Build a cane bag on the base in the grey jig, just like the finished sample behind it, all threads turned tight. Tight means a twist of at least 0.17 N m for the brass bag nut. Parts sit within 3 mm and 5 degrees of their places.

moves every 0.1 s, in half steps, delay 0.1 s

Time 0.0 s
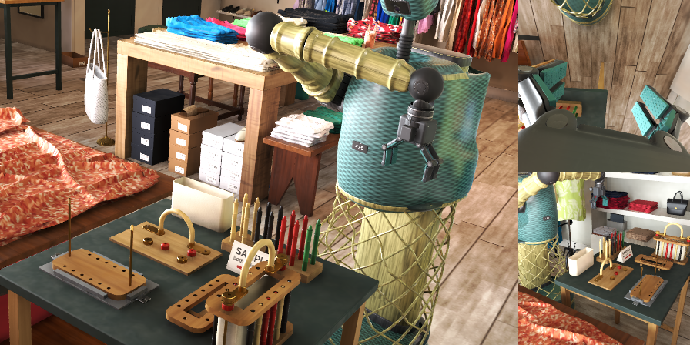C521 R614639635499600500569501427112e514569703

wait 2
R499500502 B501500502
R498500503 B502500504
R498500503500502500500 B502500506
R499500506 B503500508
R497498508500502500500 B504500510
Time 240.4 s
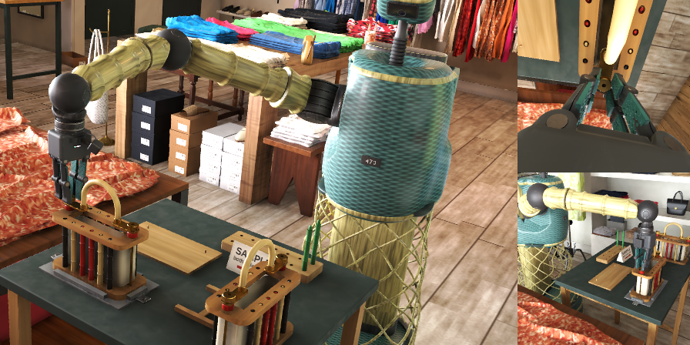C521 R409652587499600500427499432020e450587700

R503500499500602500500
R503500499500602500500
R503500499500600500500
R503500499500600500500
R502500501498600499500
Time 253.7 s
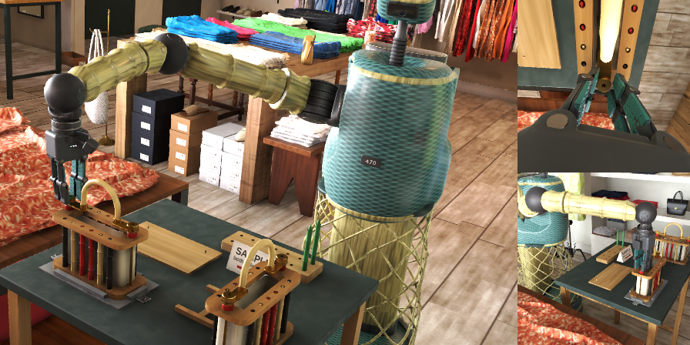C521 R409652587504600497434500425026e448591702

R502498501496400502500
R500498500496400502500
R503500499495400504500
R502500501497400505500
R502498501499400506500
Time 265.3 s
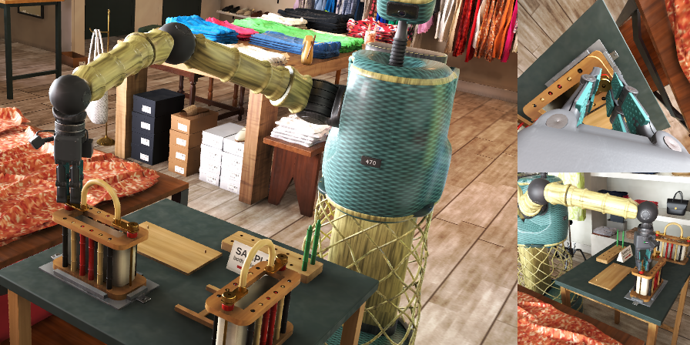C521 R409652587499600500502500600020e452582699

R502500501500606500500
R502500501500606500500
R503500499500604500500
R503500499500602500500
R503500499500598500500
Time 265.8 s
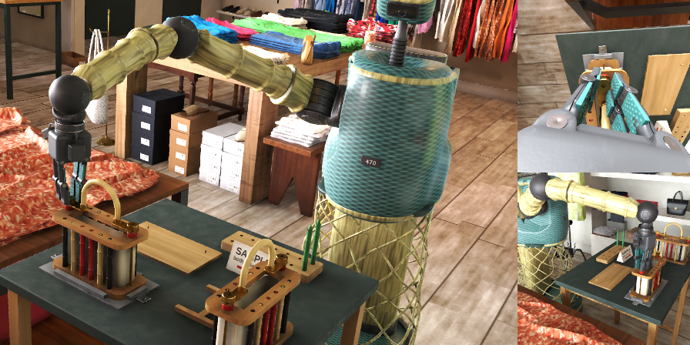C521 R409652587499600501586501552020e455577697

R502500501500580500500
R502500501500554500500
R502500501500530500500
hold
hold
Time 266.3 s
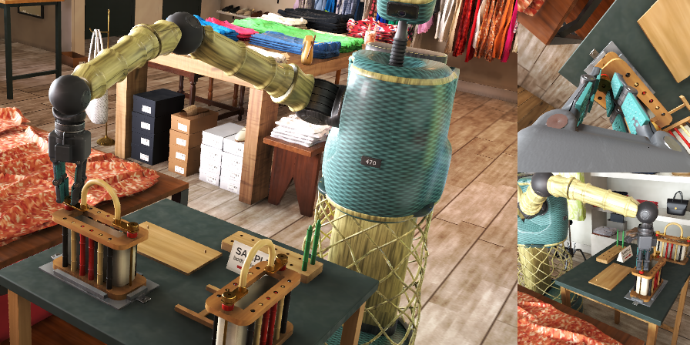C521 R409652587499600500600501490020e457574696

R503500499500500500510
R503500499500500500506
hold
hold
hold
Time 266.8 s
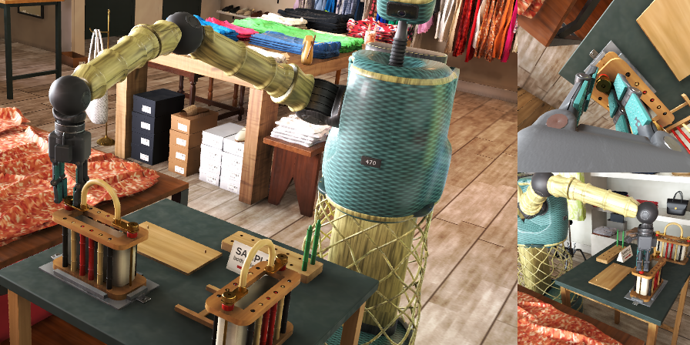C521 R409653587499600501599501489030e457574696

hold
hold
hold
R500498500500496500500
R500498500498482499500
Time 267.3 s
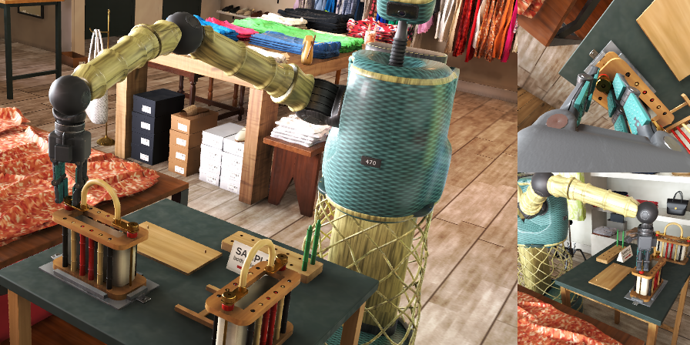C521 R409653587499600500599501489026e457574696

R502498501497462498500
R502498501495434497500
R499500502493410496500
R499500502495400497500
R500498500496398500500
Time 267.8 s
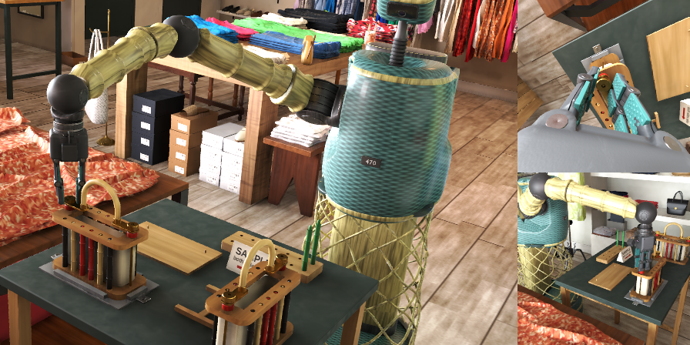C521 R409653587502600498593499538026e454578698

R503498499496396502500
R503498499495396504500
R503498499495396504500
R502500501495396504500
R502500501493398503500
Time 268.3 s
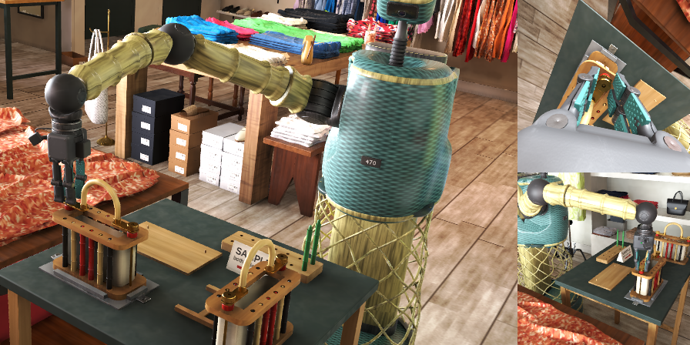C521 R409653587503600498519501598026e451583700

R502498501494398501500
R500498500496396502500
R501500498495396504500
R503498499495396504500
R502498501495396504500
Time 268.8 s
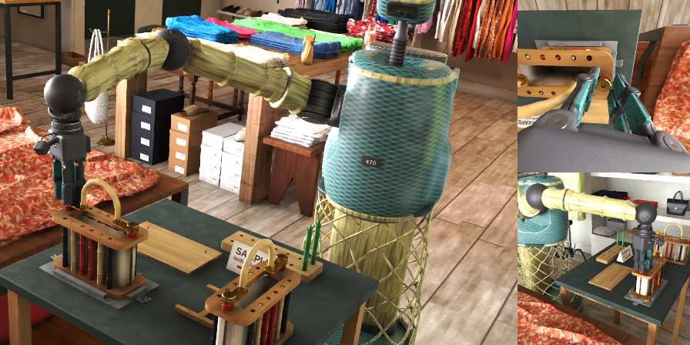C521 R409653587504600497428504569026e449588701

R502498501495398504500
R503500499496400502500
R502498501496400502500
R501498498495402504500
R502500501495402504500
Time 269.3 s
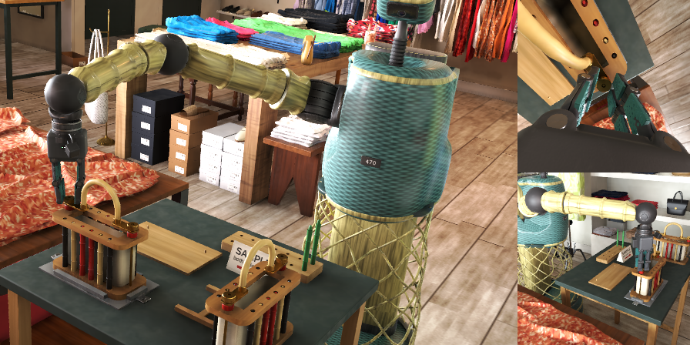C521 R409653587504600498402503478026e447591702

R502500501498400503500
R502498501498398503500
R504498498499398506500
R503498499500402507500
R503498499501424506500
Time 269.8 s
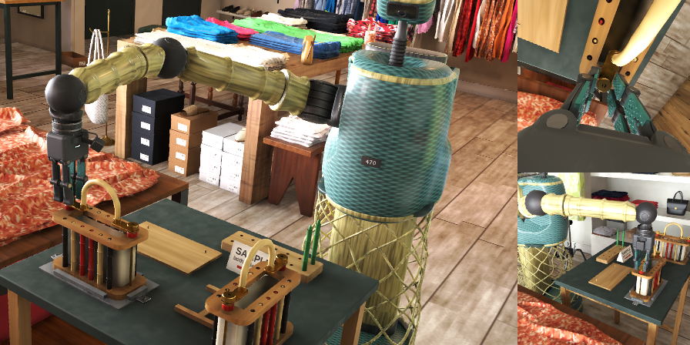C521 R409653587502600498462499407026e447594702

R503500499502452504474
R503498499501476503500
hold
R502496501500498500500
R502496501500500500500
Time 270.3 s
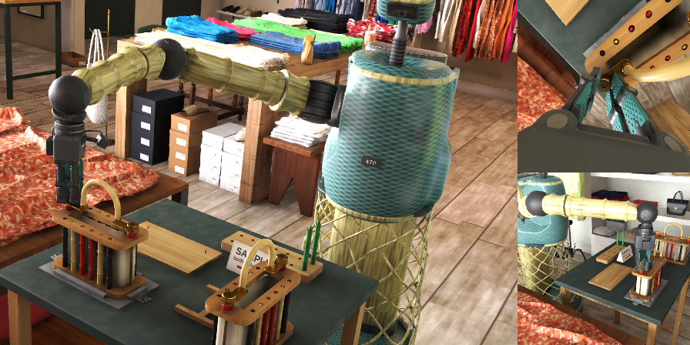C521 R409653587499600500503500400020e447594702

R502498501500514500500
R502498501500534500500
R502498501500562500500
R502498501500588500500
R502498501500598500500
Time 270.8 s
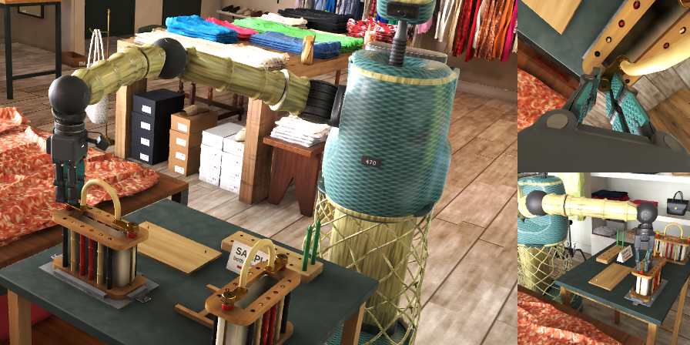C521 R409653587499600500477500403020e447594702

R502498501500600500500
R502498501500602500500
R502498501501602498500
R502498501501602498500
R502498501500602500500
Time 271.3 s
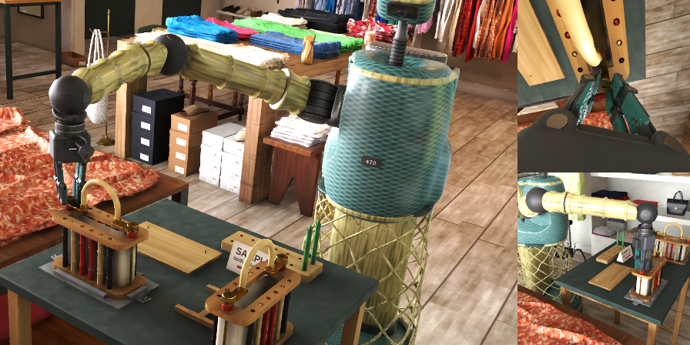C521 R409653587499600500407499464020e448591701

R502498501500592500500
R503498499500574500500
R503498499500564500500
R503498499500560500500
R502498501501560498500
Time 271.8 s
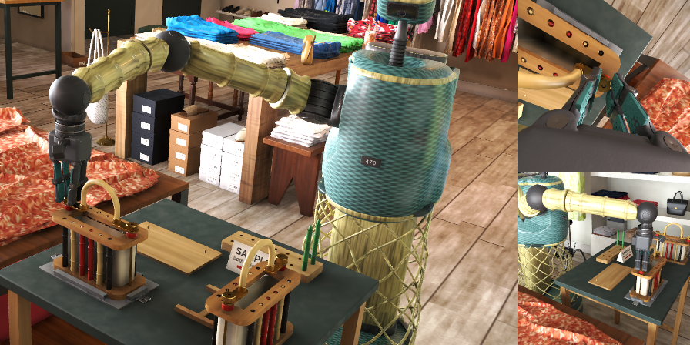C521 R409653587499600500409499542020e449588701

R502498501501560498500
R502498501500548500500
R502498501500532500500
R502498501500522500500
R503498499502520501500
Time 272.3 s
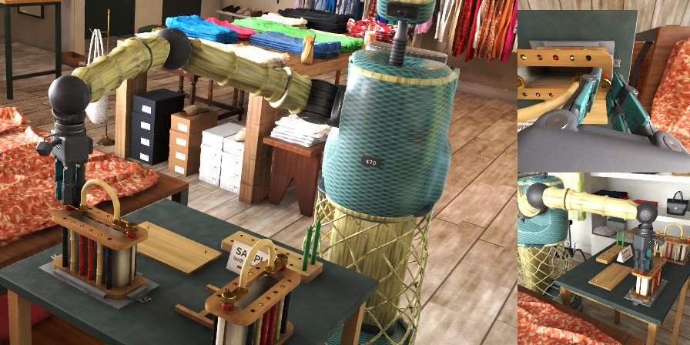C521 R409653587499600500437500578020e450587701

R503498499500520500500
R503498499500520500500
R503498499500522500500
R503498499500522500500
R503498499500520500500
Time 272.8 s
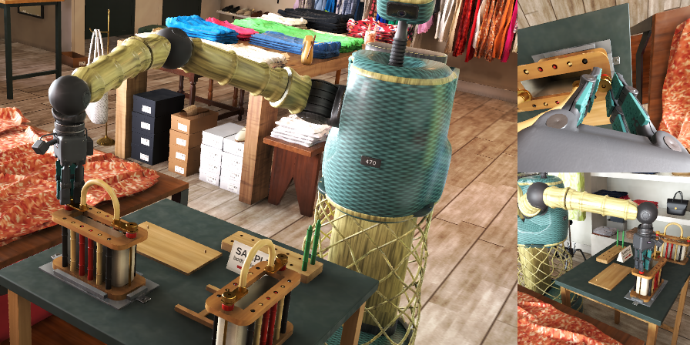C521 R409653587499600500453499588020e450586700

R503498499500520500500
R503498499500520500500
R503498499500522500500
R503498499500522500500
R503498499500520500500
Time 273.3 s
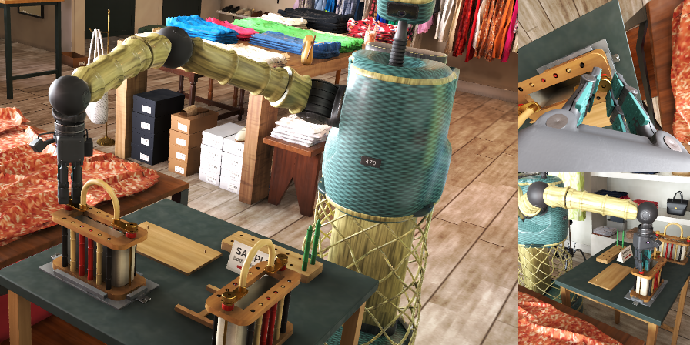C521 R409653587499600500470499595020e450585700

R503498499500520500500
R503498499500522500500
R503498499500522500500
R503498499500494500500
hold
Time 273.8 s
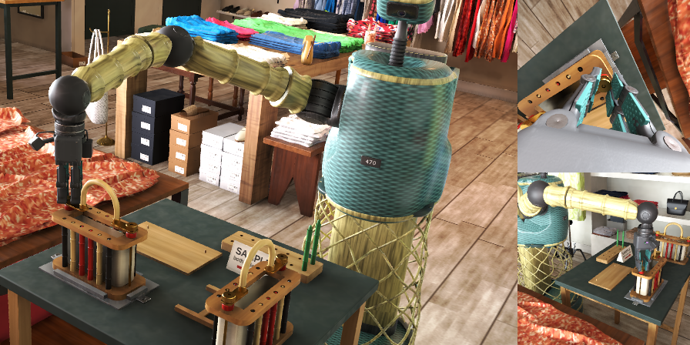C521 R409653587499600500488500599020e451584700

R502498501
hold
hold
R502498501500498500510
R502498501500498500506
hold
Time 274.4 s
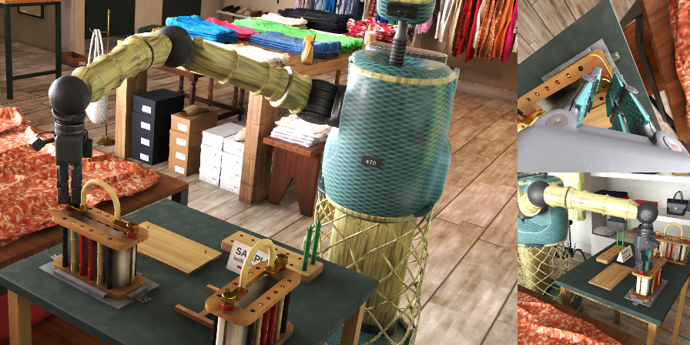C521 R409653587499600500482500598025e451585700

hold
R503492499
R503478499
R502456501
R502426501
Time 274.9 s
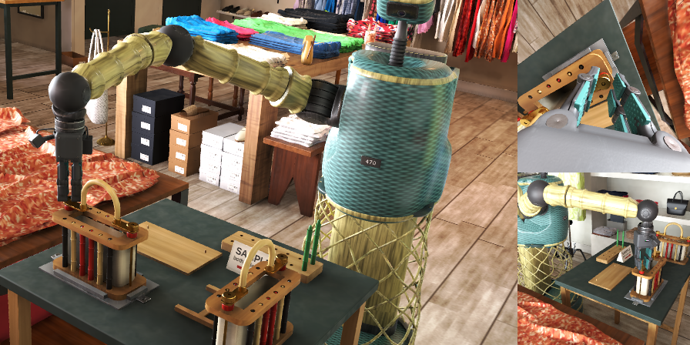C521 R409650587499600500481499598026e451584700

R503408499500496500503
R510408495500482500500
R516426489500462500500
R527460484502434501500
R532488480502412501500
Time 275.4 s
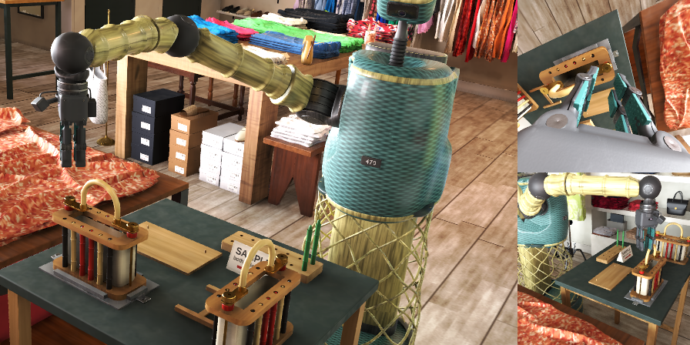C521 R412628585499600500461500592029e455577699

R535500477500406500500
R535500477500406500500
R536498480500404500500
R537498478500404500500
R537498478500406500500
